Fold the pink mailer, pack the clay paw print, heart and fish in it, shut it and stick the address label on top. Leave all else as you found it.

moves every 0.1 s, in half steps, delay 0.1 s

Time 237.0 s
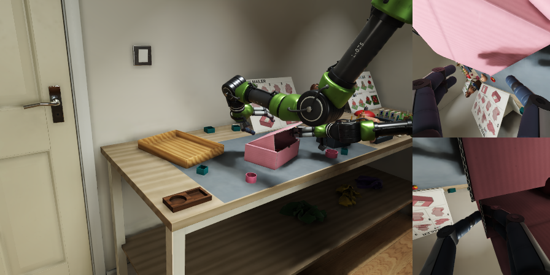C519 R598599553413521546452490413000t500494645i512507646m488509646e714556485 L560590544578552535438571533090t500554646i512447646m488447647e583549452

L502536485502492501500
L502538485502490501500
L503534487
L502528491502496501500
L503522495
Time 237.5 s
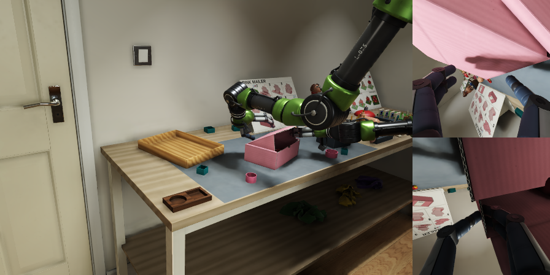C519 R598599553413521546452490413000t500494645i512507646m488509646e714556485 L561596542576553539436570531090t500554646i512447646m488447647e585551449

L503518497
L503512497501500502500
hold
hold
L500500500
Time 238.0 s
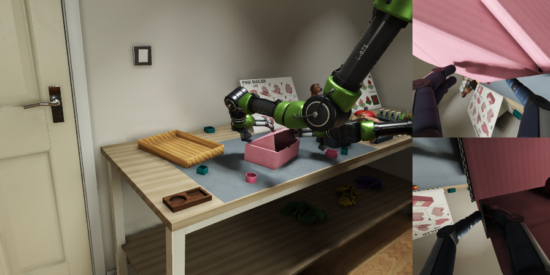C519 R598599553413521546452490413000t500494645i512507646m488509646e714556485 L561600542575553539435569531090t500554646i512447646m488447647e586552448

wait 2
R499500496500496500500t500514493i500484492m500485492
R499498496500494500500t500505498i500495498m500495498
R497498495500492500500t500499500i500501500m500501500
R496498493500492500500t500498500i500502500m500502500
R503496489t500497500i500503500m500503500
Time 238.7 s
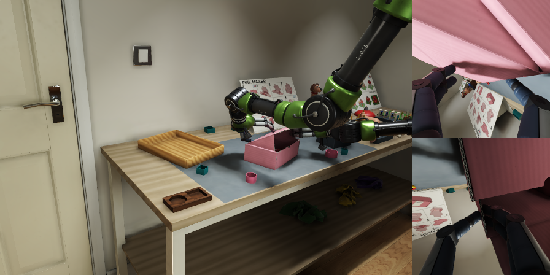C519 R597599553412521543454490412000t500492645i512508647m488510646e715556485 L561600542575553539435569531090t500554646i512447646m488447647e586552448

R512494484501496502500t500496500i500504500m500504500
R520492480t500491500i500508500m500507500
R527490476t500491500m500505500
R546486461t500494500
R562480446
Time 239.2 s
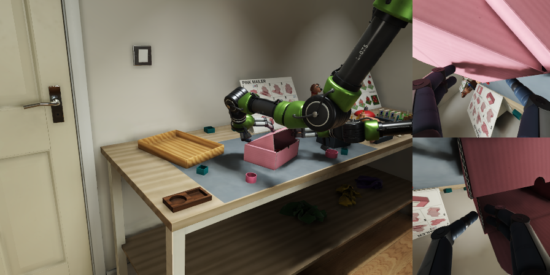C519 R599598550411520541456490411014t500484645i512515647m488516646e718555484 L561600542575553539435569531090t500554646i512447646m488447647e586552448

R556482454
hold
R513494488
hold
Li500500501
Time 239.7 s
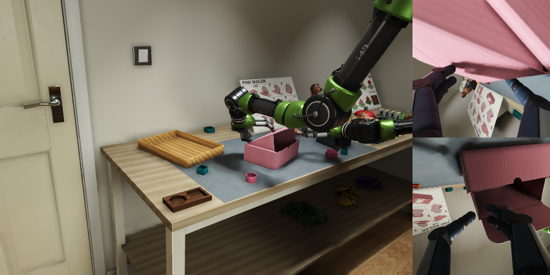C519 R608595543411520541456490411018t500481645i512517647m488517646e728552483 L561600542575553539435569531090t500554646i512447646m488447647e586552448

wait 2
Li500501500
R501500498 L503498497i500501500
L503498497i500501500
R501500496
hold
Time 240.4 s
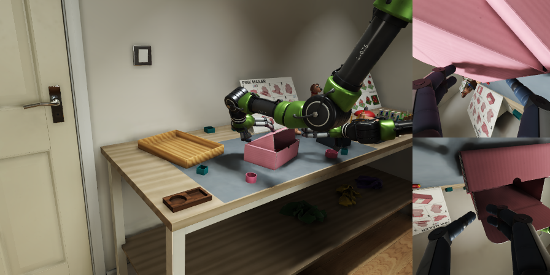C519 R608595543411520541456490411018t500481645i512517647m488517646e728552484 L561600542575553539435569531090t500554646i512447647m488447647e586552448

hold
hold
R511484480512496466500t500503500i500496500m500496500
R521470461524492434500t500504500i500495500
R527458445532484409500i500495500m500496500
R531456438536476400500t500504500i500496500m500496500 Li500501500
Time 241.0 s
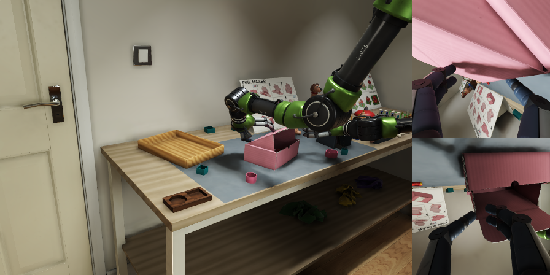C519 R609594540414530541457500410014t500483645i512514647m488515646e730551485 L561600542575553539435569531090t500554646i512447647m488447647e586552448

R533456438536466400500t500501500m500499500 Li500501500
R527454437536458402500t500507497i500494497m500494498 Li500500499
R497452443533448406500t500501499i500498499m500499499
R464450448531440411500t500506498i500495498m500495498
R436448453526432419500t500508497i500493498m500493498
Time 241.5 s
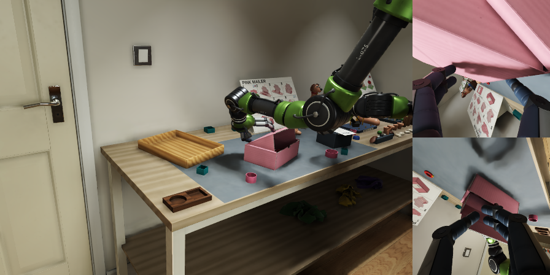C519 R614586528440571537493541409002t500489644i512508645m488510645e733550494 L561600542575553539435569531090t500554646i512447646m488447647e586552448

R424446456523424424500t500509496i500493497m500493497
R421444459517418431500t500496503i500505502m500503502
R422446463513416439500
R426456472507436457500
R433474482 Li500501501
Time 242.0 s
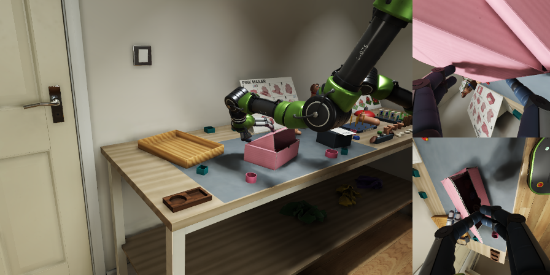C519 R601577519468591525558540429000t500491644i512508646m488508645e712557493 L561600542575553539435569531090t500554646i512447646m488447647e586552448

R454488491
R476496496499494498500
hold
hold
hold
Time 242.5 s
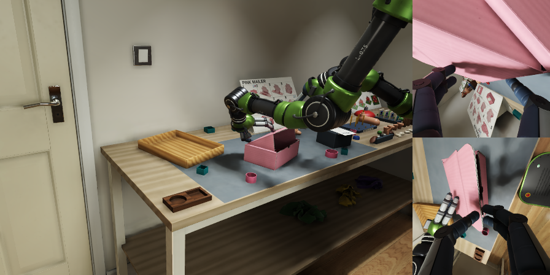C519 R592574517474594521573534440005t500488646i512511646m488510646e700559493 L561600542575553539435569531090t500554646i512447647m488447647e586552448

hold
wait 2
R496512499499500496500 L501498498499500498500
R490524501497500495500 L501496498497500497500
R495542497 L499496496494500493500
R504558493 L499496496494500493500
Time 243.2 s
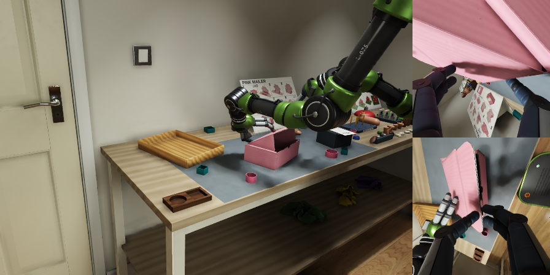C519 R591575517475595521573533440005t500488646i512511646m488510646e699559493 L561600541576552539436570531090t500554646i512448647m488447647e586552448

R517578485 L499496496494500491500
R524594481 L501496496494498491500i500499500
R526608481506500507500
R524614481512500515500
R517610487521500525500
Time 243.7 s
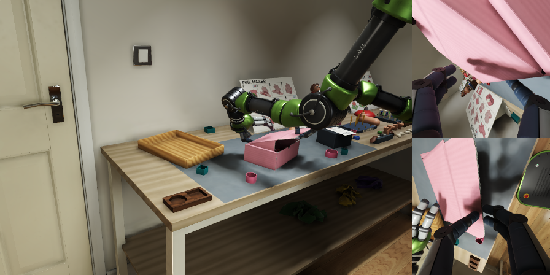C519 R593590515475595520573532440005t500488646i512511647m488511647e705558493 L561599541578550538439574528090t500555646i512447647m488447647e584550450

R509602494527500532500i500499500
R500586500530498536500i500498500 Lt500499500
R493570504531498537500 Lt500498500
R489556507531498537500i500497499m500497499
R489544507531498537500 L501500498
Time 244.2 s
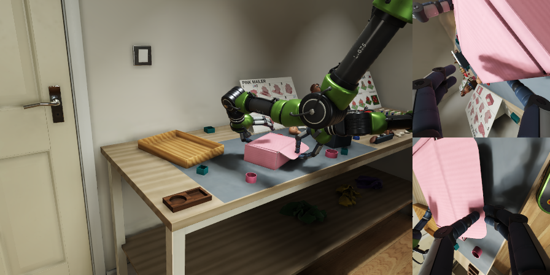C519 R595608514459584535565553446006t500489645i512512647m488513647e714557496 L560599541578550538439575527091t500555646i512447647m488447647e584550450

R498518499531498537500i500500499m500499500
R508492490528498536500i500501500
R510470489520498528500i500501500
R503454495 Lt500498500
R496440501501500504500
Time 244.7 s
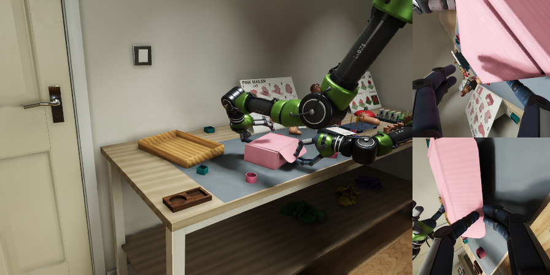C519 R594612514439562550548579462005t500488646i512510646m488510647e714557498 L560599541578550537439575527090t500555645i512447647m488447647e584550450

R491434504497502497500
R488432509494502493500
R485434512494502493500i500499500 Lt500496500
R481442515495502495500
R480452518m500499499 Lt500494501
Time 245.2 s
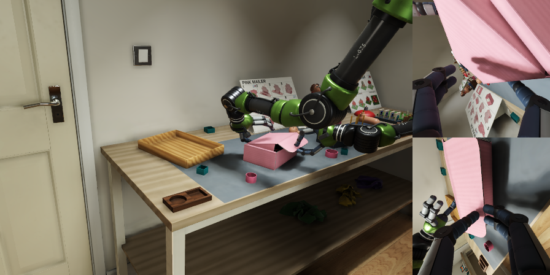C519 R593601515439563549549578461006t500488646i512512647m488512647e717556498 L560599541578550538439574527092t500556645i512447647m488447647e584550450

R478466518i500498500
R478478518m500498499 Lt500493501
R478494518 Lt500492501
R476506521m500497499 Lt500491501
R476516521i500496499m500496499 Lt500490501
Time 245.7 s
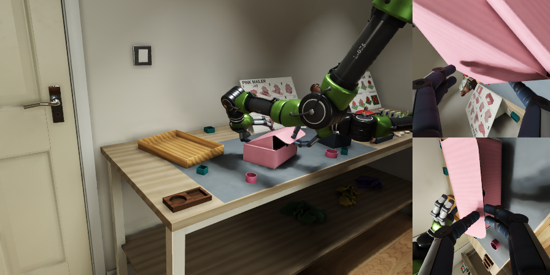C519 R590595517440564548550577460007t500489645i512513647m488513647e716556496 L560599541578550538439574528093t500558645i512447647m488447647e584550450

R475520521
R475520521i500495499m500495499 Lt500490501
R475516521t500497501i500496499 Lt500491501
R482510517i500500499m500500501
Rt500495502i500502500m500502501
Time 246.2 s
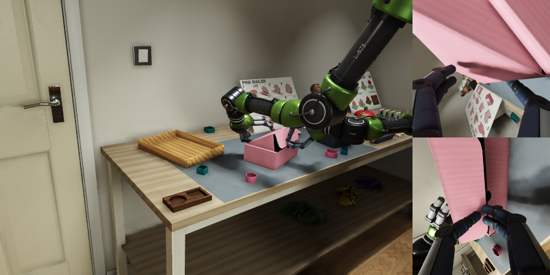C519 R585599521440564548550577460001t500491644i512509647m488509646e711557494 L560599541578550538439574527089t500553645i512447647m488447647e584550450

R495500505
Rt500495502
hold
Lt500495501
hold
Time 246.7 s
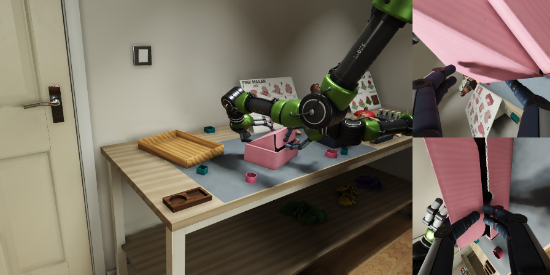C519 R584600522440564548550577460004t500489645i512510646m488510647e710557494 L560599541578550538439575527088t500552646i512447647m488447647e584550450

Rt500499501i500499500m500497500
Rt500504500i500495500m500494499 L503498497500500500500t500496500
R497498505500500500500 L503498497501500502500
R495500505t500504500i500495500m500496500 L503498495503500503500t500497500
R495502505t500502499i500497499m500497499 L503500495505500505500
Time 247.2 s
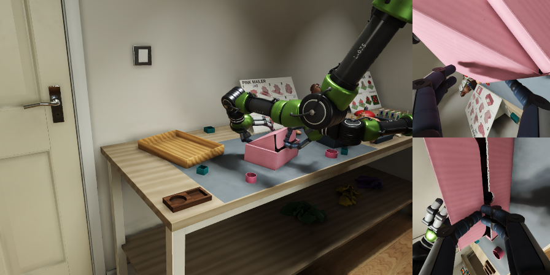C519 R584600522440564548550577460000t500494645i512507647m488506646e710557494 L560599541578550538439574527088t500552646i512447647m488447647e584551450

Rt500509495i500492496m500491496 L505500495506500509500t500498500
R497502503t500517491i500486493m500485493 L507502494509500510500
R497502503t500519489i500483491m500483491 L509502494509498512500
R497504503t500512494i500489495m500488494 L509504494512498513500t500499500
R495504503t500505498i500495498m500494497 L509504494515500517500
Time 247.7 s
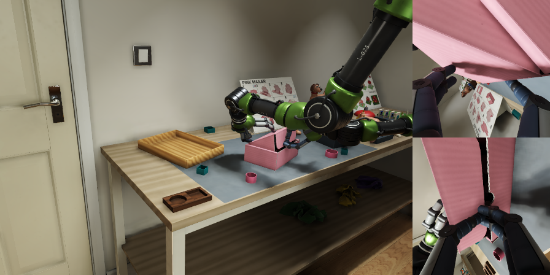C519 R583601523440564548550577460000t500499642i512503645m488502645e709558494 L561600540574553541434569531088t500552646i512447647m488447647e587552447

R495502503t500498501i500501500m500499500 L511508493515500519500
Rt500497501m500499500 L513510493518500520500
Rt500500501i500497499m500496499 L512510491518500522500t500500499
Rt500501500m500495498 L513510493515500519500t500501500
Rt500502499i500495498m500494497
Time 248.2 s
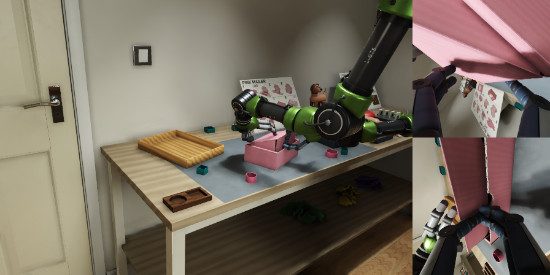C519 R583602523440564548550577460000t500499642i512505646m488505647e708558494 L562601539567557547426556537088t500552645i512447647m488447647e592555441

R497494503t500502499i500494497m500493497 Lt500502500
Rt500502499i500493497m500492497 Li500499500
Rt500503499i500493497m500492497
Rt500499501i500495499m500494498
Rt500495502i500499500m500498499
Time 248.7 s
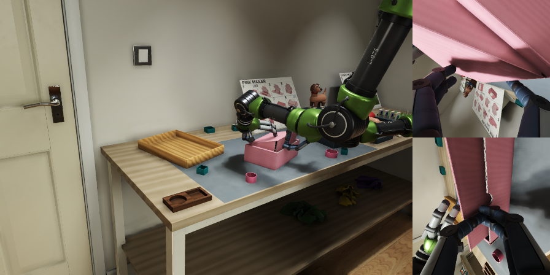C519 R583602523440564548550577460000t500501642i512505646m488505647e708558494 L562601539566558549425553538089t500554645i512448646m488447647e594556439

Rt500502499i500493497m500492496
R501492498t500506497i500489495m500488495 L507508494506502509500
R507490494t500507497m500488495 L511514493513502519500i500498500
R520486482t500507497i500489495m500488495 L512522491525500533500
R534480472t500503499i500493497m500492496 L514526490536500544500
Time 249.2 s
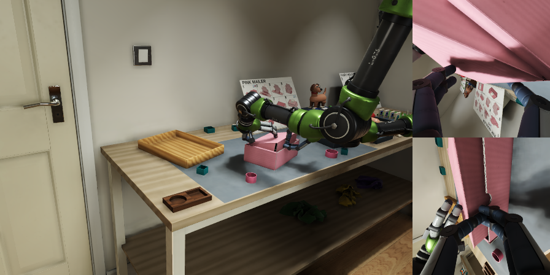C519 R584602522440564548550577460000t500501642i512504646m488504647e709558494 L562602539563559550422548541090t500554645i512448646m488447647e595556437

R548472479t500499501i500496499m500495498 L512524491533500541500
R557462497t500499501i500497499m500497499 L509514494
R564456514m500496498 L505506497512500515500
R562452525 Li500500501
R549460522m500496498
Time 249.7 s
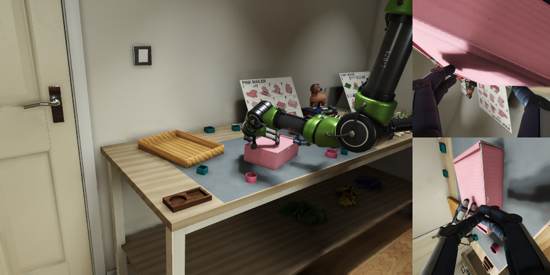C519 R593596521440564548550577460000t500498644i512504646m488504647e718556495 L564605538551561560415525547090t500554645i512446646m488447647e603558429

R530474513t500502499i500496498
hold
R506496500t500498501i500499499m500499499 Li500501501
Rt500497501i500499500 Li500502501
hold
Rt500498500
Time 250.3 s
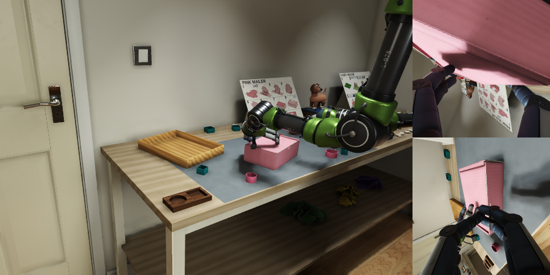C519 R598592523440564548550577460000t500497644i512504647m488504646e725553495 L563605538551561561415524547090t500554645i512446647m488447647e603559428

Ri500499499
Rt500499500i500499499 L502500499i500503500
Ri500499499 L502490499
L501480502
L499470502
L495460497i500499500
L487446483i500499500
L482434472
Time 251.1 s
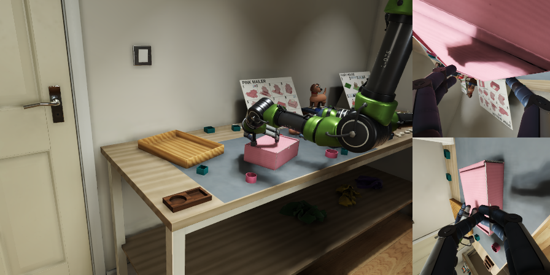C519 R598592524440564548550577460000t500497643i512504646m488504646e725553495 L563602538550561561415524547089t500554645i512448647m488447647e603559428

L478426462
L481434466
Rm500499500 L488454476
hold
hold
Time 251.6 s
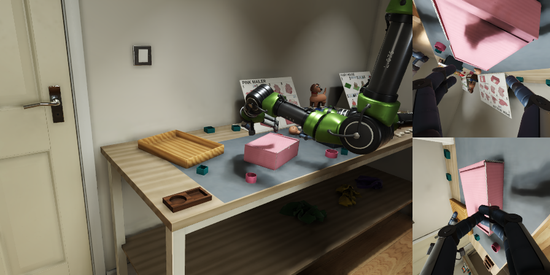C519 R598592523440564548550577460000t500497643i512504646m488504646e725553495 L559589533550561561415523547090t500554645i512448647m488447647e604559426

Rm500500499
hold
hold
Rt500498501 L488500454481482499500t500492500i500507500m500507500
L474500410465464499500t500488500i500511500m500511500
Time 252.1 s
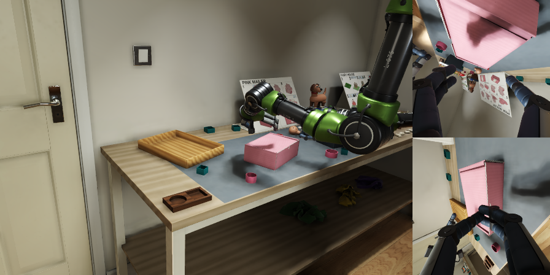C519 R598592523440564548550577460000t500497643i512504646m488504646e725553495 L559588532550562561415524547089t500554645i512448647m488447647e604559426

L461496374452446500500t500488500i500511500m500511500
L455490361451436501500t500488500i500512500m500511500
Ri500500499 L451482360455428503500t500488500i500512500m500512500
L451474362460424504500t500488500i500512500m500512500
L452466364465422507500t500488500i500512500m500512500
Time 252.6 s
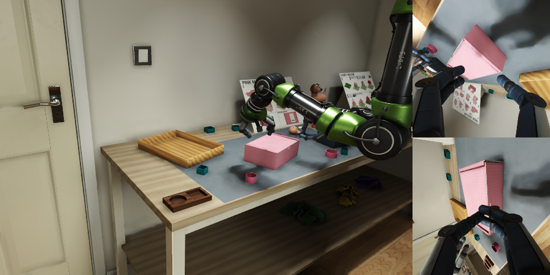C519 R598592523440564548550577460000t500497643i512504646m488504646e725553495 L550587508528579555405531503054t500536645i512465647m488464647e610559419

L458462370471424510500t500488500i500512500m500513500
L470470402480444509500t500488500i500513500m500513500
L483482444489466505500t500489500i500512500m500513500
L494492477t500494498i500505498m500505498
Lt500497500i500503500m500504500
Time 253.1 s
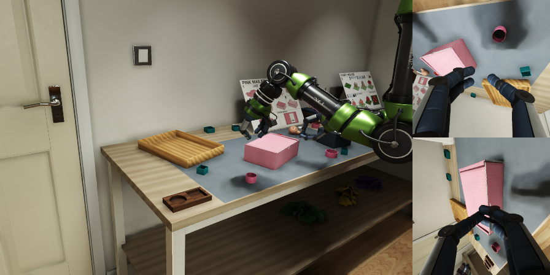C519 R598591523440564548550577460000t500497643i512505646m488504646e725553495 L543582488503587549411525462019t500518646i512482647m488482647e617559413

Rt500498500 L499498498t500494498i500505498m500505498
Lt500488496i500511497m500511497
Lt500499500i500501500m500501500
Rt500498501 Lt500496499i500504499m500504499
Lt500506503i500496502m500496502 B498497499
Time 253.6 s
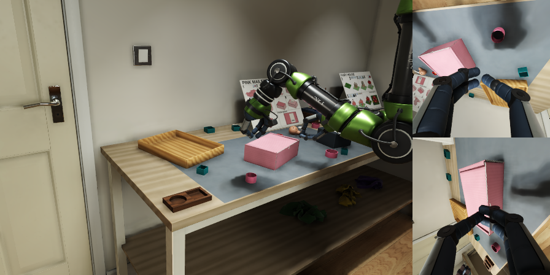C519 R598592523440564548550577460000t500497642i512504646m488504646e725553495 L543582488503588548412525460005t500511643i512489645m488489645e617559413

B491490495
B480479489
B471468484
B464461480
B460457478
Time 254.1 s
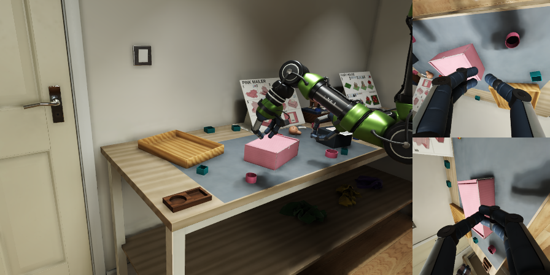C519 R614592525442564550549577458000t500497643i512504646m488504646e738553493 L557582492505588548410525464012t500515645i512486646m488486646e627559414

B460457478
B463460480
B469467483
B477475487
B488486493
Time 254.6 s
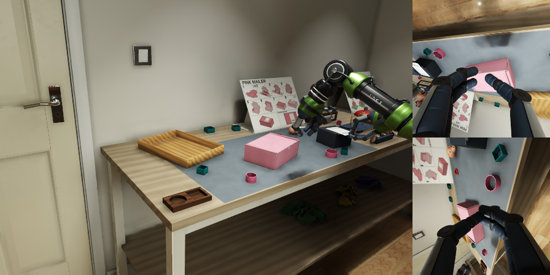C519 R651591527446564554545577455000t500497643i512504646m488504646e771553486 L592582498508588547408524470012t500515645i512486646m488486646e654559416

hold
hold
hold
hold
hold
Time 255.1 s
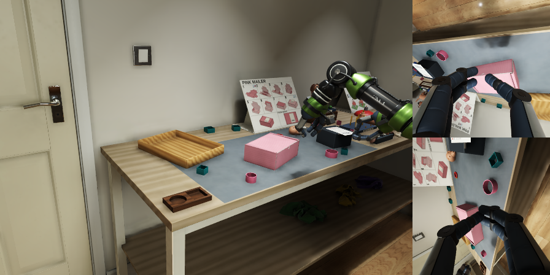C519 R652592528446564555545577454000t500497643i512504646m488504646e776553485 L593583499509588547408525471012t500515645i512486646m488486646e658559416

hold
R469480506481508522500t500497501i500501500m500501500
R427462515459516542500t500490502i500508501m500508501
R396442523443522558500t500482502i500515501m500516501
R387430527439524566500t500482502i500517501m500518501
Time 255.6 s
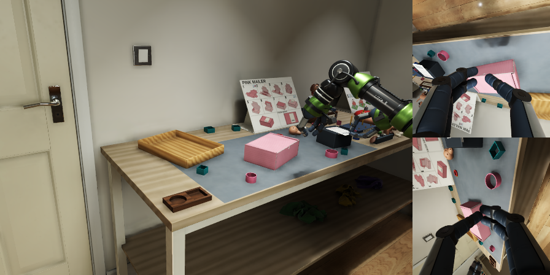C519 R647588529441563550533575443000t500491644i512508646m488508646e773554484 L595582499508588547407524471012t500515645i512486646m488486646e659559416

R397424531437524568500m500513501
R413428537435526569500i500506500m500506500
R444450539433526567500
R471474541431528561500t500500501
R497494542430532558500t500501500
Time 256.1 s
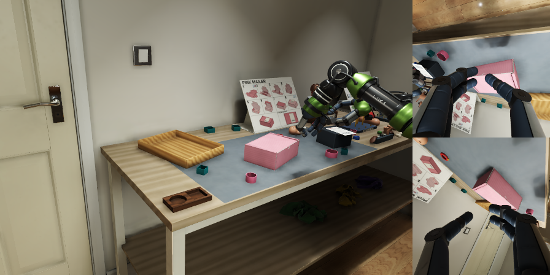C519 R629576536421550536490547412028t500476645i512522647m488522647e756558484 L594582499508588547408525471012t500515645i512486646m488486646e659559416

R509502543428534558500
R520508546430536558500i500499500m500499500
R525508549430538558500
R530508552432542557500
R533508555434544557500
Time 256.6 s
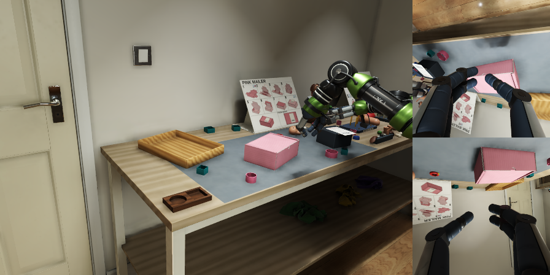C519 R630576545412533535460491409027t500477645i512521646m488522647e754558483 L594582499508588547408525471012t500515645i512486646m488486646e659559416

R538510558436546554500
R542510559436548556500
R547514560438550556500
R551516559438552556500
R556520558439554553500
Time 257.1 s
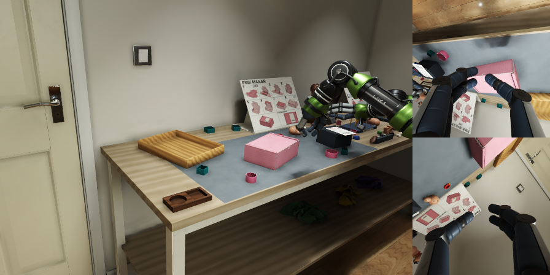C519 R638578557417518552449438441026t500477645i512521646m488521647e754558481 L594582499508588547408525471012t500515645i512486646m488486646e659559416

R560524555439556553500
R563530552441558551500
R568536546440560549500
R583554532441560542500
R598574511441558536500
